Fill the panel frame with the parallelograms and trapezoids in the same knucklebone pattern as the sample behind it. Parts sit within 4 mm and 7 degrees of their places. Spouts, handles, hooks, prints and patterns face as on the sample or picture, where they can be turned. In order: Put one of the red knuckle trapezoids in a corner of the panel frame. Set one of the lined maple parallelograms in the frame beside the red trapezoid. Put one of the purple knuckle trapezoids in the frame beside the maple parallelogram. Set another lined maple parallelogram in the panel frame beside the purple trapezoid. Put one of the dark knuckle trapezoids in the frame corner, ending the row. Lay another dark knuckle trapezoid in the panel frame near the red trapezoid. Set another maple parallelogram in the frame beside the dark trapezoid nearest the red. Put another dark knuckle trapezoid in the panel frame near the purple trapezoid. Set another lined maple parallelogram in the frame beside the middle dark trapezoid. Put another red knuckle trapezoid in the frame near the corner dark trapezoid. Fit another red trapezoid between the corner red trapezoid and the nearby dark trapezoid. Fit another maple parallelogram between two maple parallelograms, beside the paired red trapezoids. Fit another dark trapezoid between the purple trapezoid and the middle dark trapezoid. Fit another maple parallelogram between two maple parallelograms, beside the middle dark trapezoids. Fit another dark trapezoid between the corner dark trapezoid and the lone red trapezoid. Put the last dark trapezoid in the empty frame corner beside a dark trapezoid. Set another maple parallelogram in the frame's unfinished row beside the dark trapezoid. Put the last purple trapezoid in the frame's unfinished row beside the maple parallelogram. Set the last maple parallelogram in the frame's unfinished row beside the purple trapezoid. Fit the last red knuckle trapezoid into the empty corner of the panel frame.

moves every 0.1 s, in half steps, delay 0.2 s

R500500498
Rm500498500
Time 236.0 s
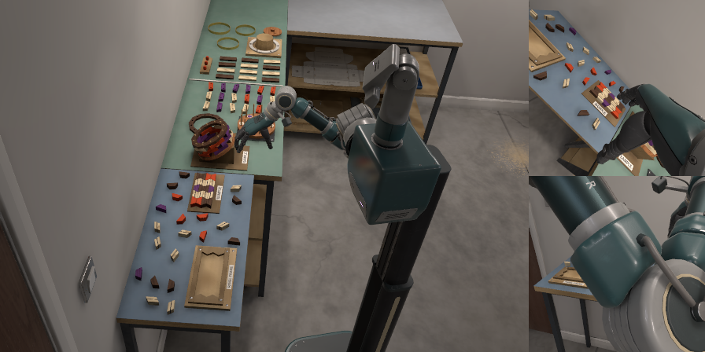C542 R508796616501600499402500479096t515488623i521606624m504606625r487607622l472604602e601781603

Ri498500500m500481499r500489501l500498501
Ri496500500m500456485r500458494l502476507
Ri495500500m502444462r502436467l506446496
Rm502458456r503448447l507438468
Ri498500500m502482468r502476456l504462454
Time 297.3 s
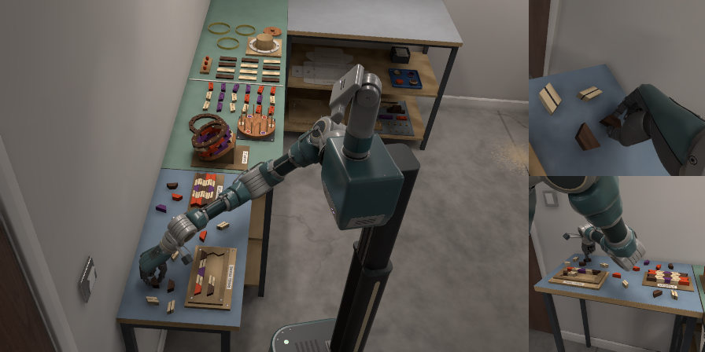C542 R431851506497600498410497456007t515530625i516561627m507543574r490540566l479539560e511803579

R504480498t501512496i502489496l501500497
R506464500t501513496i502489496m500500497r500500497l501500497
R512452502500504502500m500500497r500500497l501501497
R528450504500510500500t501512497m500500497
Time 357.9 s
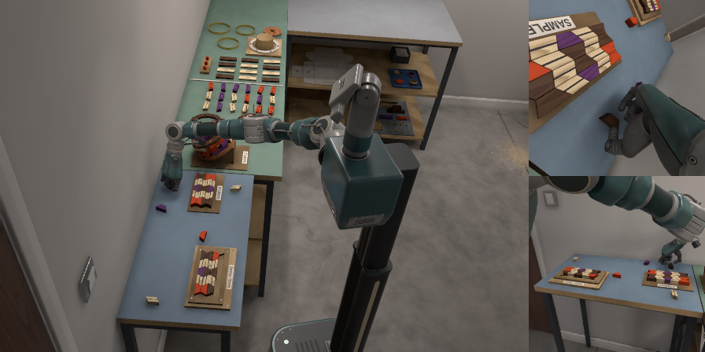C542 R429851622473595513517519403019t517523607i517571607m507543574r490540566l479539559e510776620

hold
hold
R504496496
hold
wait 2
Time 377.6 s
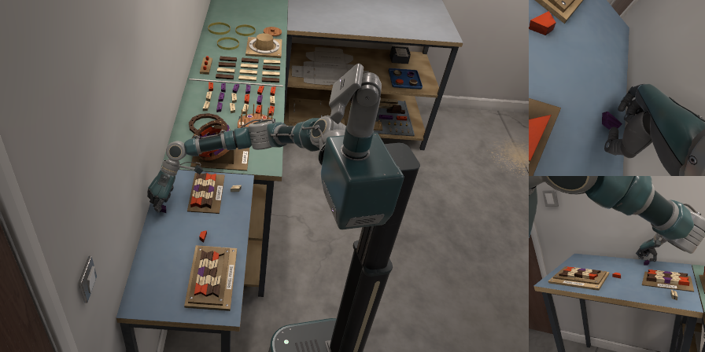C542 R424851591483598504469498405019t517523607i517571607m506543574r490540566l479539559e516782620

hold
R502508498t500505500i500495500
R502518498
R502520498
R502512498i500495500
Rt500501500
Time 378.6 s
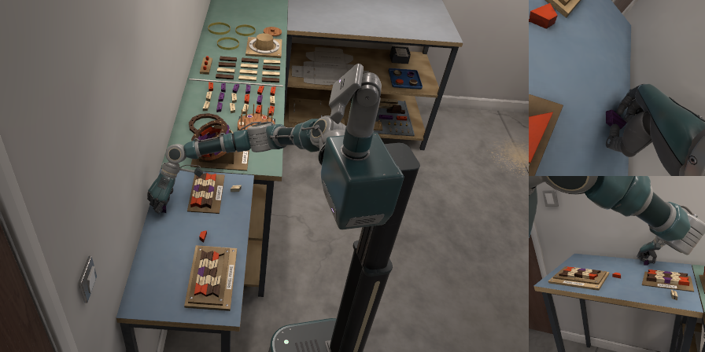C542 R424854591483598504469498405010t517529607i518563608m506543574r490540566l479539559e515784618

R502496498t500501499i500498499
R502486498t500503497i501496497m500500498r500500498l500500498
R502472498t500505497i501494496m500500497r500500497
R508456492500506500500m500500497l501500497
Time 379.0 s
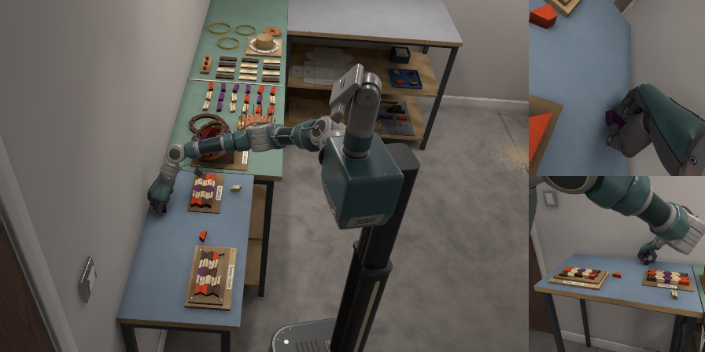C542 R424854591483598504469498405007t518530607i518560608m506543574r490540566l479539559e515784618

R514448484500512500500t500506498i501492497m500500497r500500497
R530450466500522500500t500506497m500500497r500500497l501500498
R544460446500530498500m500500497l500500498
R560474422500536498500m500500497r500500497l500500498
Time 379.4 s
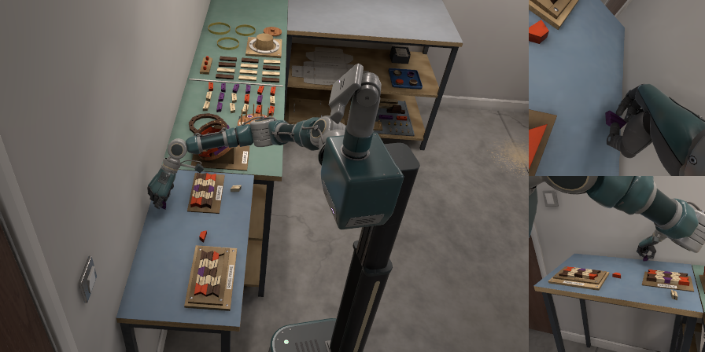C542 R425846589483598505464498407006t518531607i518560608m506543570r490540562l479539556e517781623

R571484408500540498500
R579496400498542498500m500500497r500501497l500501498
R579498398498542498500
R577500400498542498500
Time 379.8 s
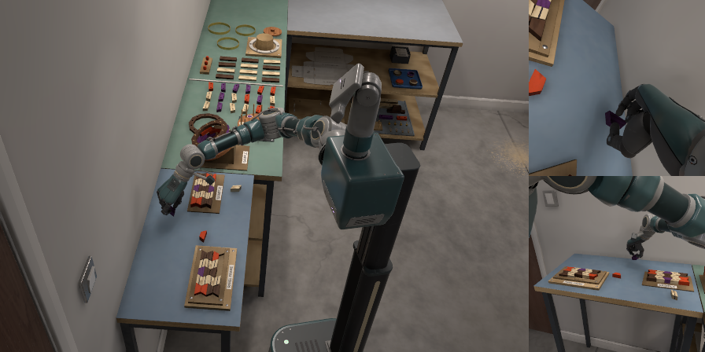C542 R438841574486599510441500419006t518531607i518560609m506543566r490540559l479539554e525777631

R577500402498544498500m500501498r500501498l500501498
R577500404498544498500
R577500404498544498500
R575500402498542500500m500501499r499502499l500501499
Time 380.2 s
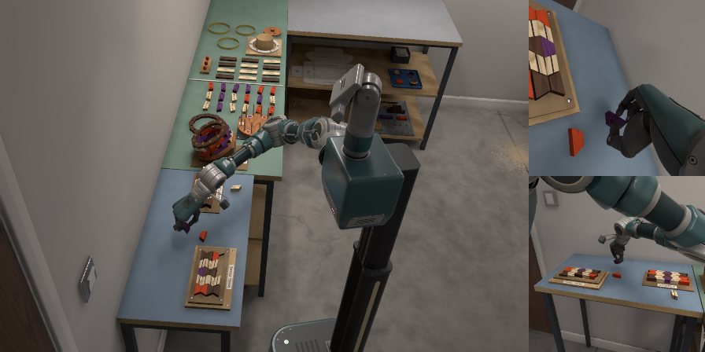C542 R453841555491599512421500439006t518531607i518560609m506544564r490541557l478541552e529784629

R577502402498542500500
R577504404498544500500
R575506410500544498500
R566512418500540498500e511560398
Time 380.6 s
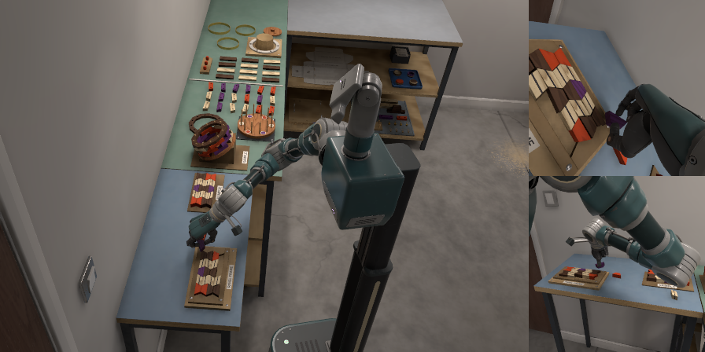C542 R468841535495599512406499465007t518531607i518560609m506545563r490543556l478542551e531800615

R558516428500536498500e513546408
R542516446500530500500
R530510464500522500500
R516506482
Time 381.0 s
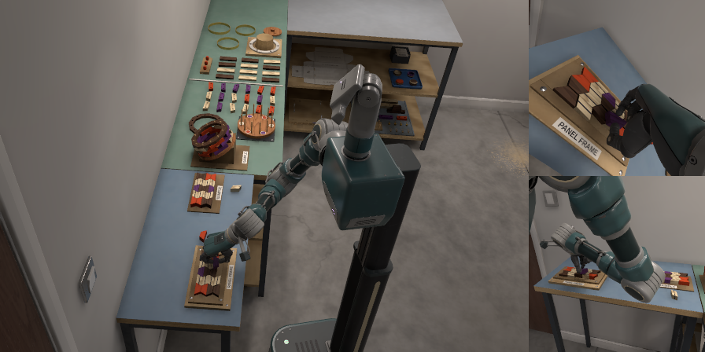C542 R481843520499599512400500492007t518531607i518560609m506545562r490543556l478542551e534813595

hold
hold
R502498500500500500500
hold
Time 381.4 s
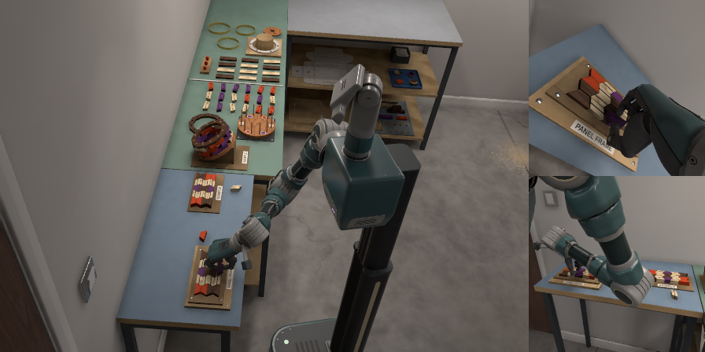C542 R484845517500599512400500499007t518531607i518560609m506545562r490543556l478542551e536816588

R500498500494504498500
R500500500480508498500
R500500502476508498500
R502500502482504498500
R502502500492502498500
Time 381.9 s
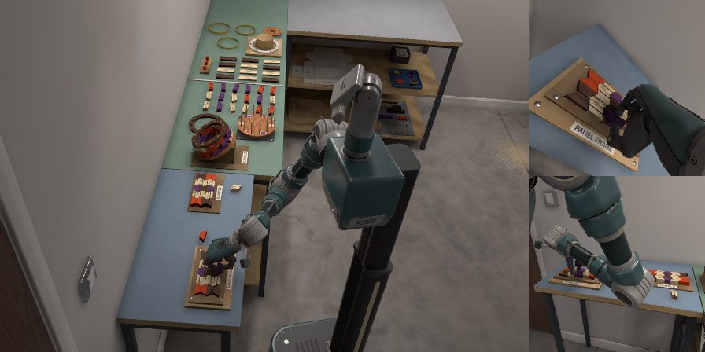C542 R483844517502600506400501501007t518531607i518560609m506545562r490543556l478542551e538817589

R500506498
R500508496
R498508492
R498506490
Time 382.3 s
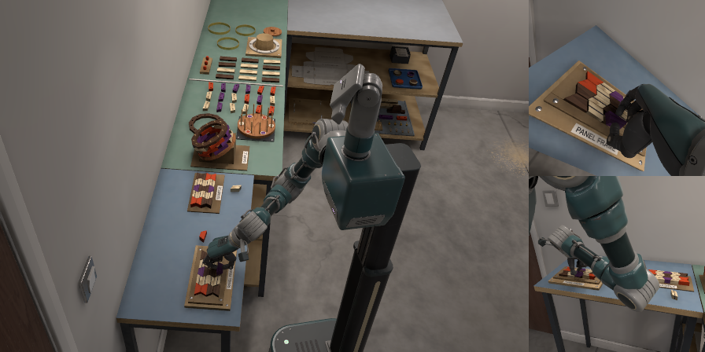C542 R483845517503600498400503504007t518531607i518560609m506545562r490543556l478542551e540817591

R496504490
R496504492
R498504494
R500506496
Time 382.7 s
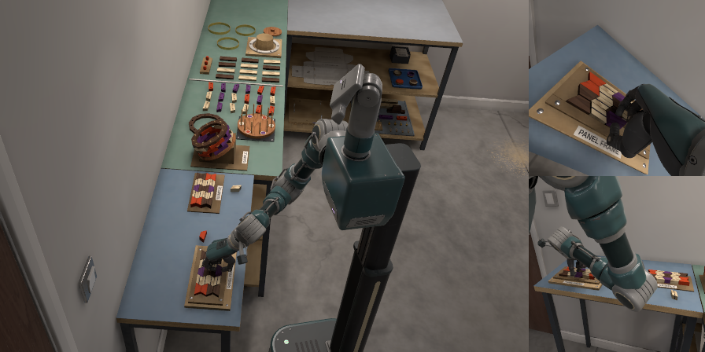C542 R483847515503600498400503504007t518531607i518560609m506545562r490543556l478542551e540817590

R502506498
hold
R502502500
hold
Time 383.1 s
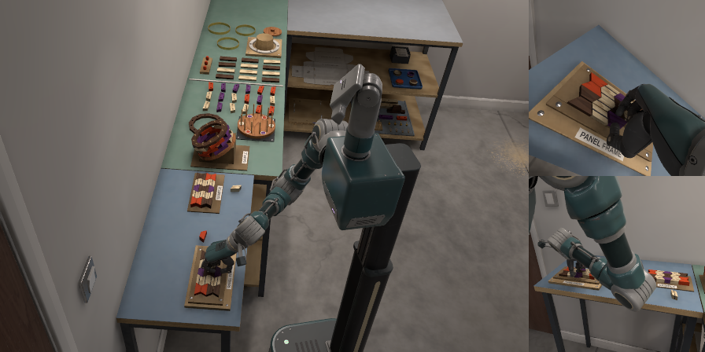C542 R482848515503600498400503504007t518531607i518560609m506545562r490543556l478542551e540817589

hold
hold
R504502498498500502500t500503498i501496497
R504504498t500501500i500499500
R504498498498498502500t500499500i500501500
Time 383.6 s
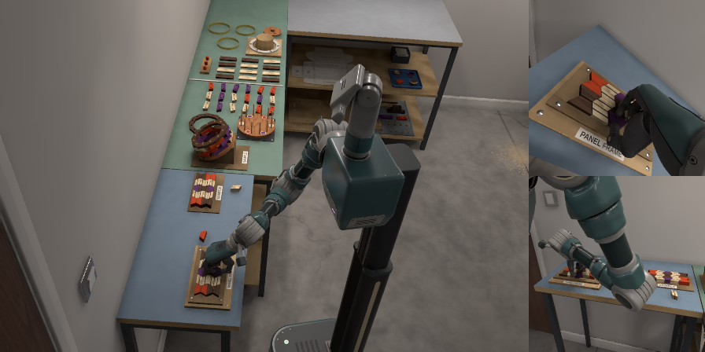C542 R482848515503600498400503504007t518531607i518560609m506545562r490543556l478542551e540817589

R502486500498500502500t500498500i500502500
R504474510498508500500t500497500i500503500
R506470528500518500500t500493501i499508500m500499504r500498504l500498503
R508478554502526500500t499493500i499509499m500498507e512496526
